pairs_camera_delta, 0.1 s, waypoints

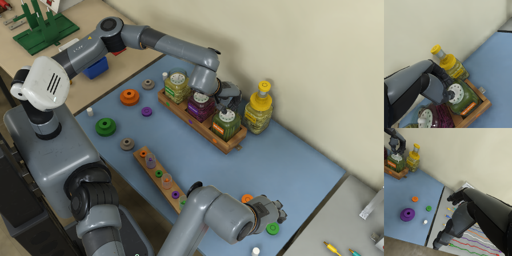R 145 227 924, -1 59 81, 81 -47 36, 96, tips 17 -13 122, 29 106 123, 6 107 125, -18 107 121. L 126 -67 1329, 2 59 81, -81 49 -34, 14, tips 17 -32 123, 25 -62 125, 6 -62 124, -13 -41 63. Base. Camera 1207, 1 -59 -81

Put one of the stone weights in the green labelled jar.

R: position x=-1 y=+0 z=+0 | L: position x=-6 y=-17 z=-15 rotation rx=-0.1 ry=+0.3 rz=+0.3 grip=+14 thumb thumb_x=+0 thumb_y=+9 thumb_z=+0 index index_x=+1 index_y=-8 index_z=+0 middle middle_x=+0 middle_y=-9 middle_z=+0 ring ring_x=+0 ring_y=+0 ring_z=+2 | base forward=+0 left=+0 turn_left=+0.0
